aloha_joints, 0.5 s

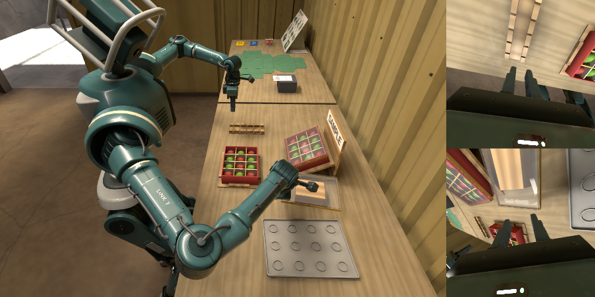R joints 58 59 -66 104 90 -58 54, 490 -196 102, 24 53 -82, -23 -79 -57, 42. L joints 96 65 -101 111 -89 84 -148, 419 297 140, -1 -1 -100, -24 -97 1, 20. Torso joints 412. Base. Camera 224 -758 746, 10 78 -62, 99 -16 -4
[1.684, 1.128, -1.769, 1.943, -1.551, 1.463, -2.580, 0.18, 1.005, 1.038, -1.150, 1.807, 1.576, -1.008, 0.936, 0.38, 0.412, 0.000, 0.000, 0.000]

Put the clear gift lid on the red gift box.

[1.683, 1.127, -1.769, 1.942, -1.551, 1.463, -2.580, 0.18, 0.794, 1.080, -0.946, 1.382, 2.193, -1.006, 0.225, 0.38, 0.412, 0.000, 0.000, 0.000]
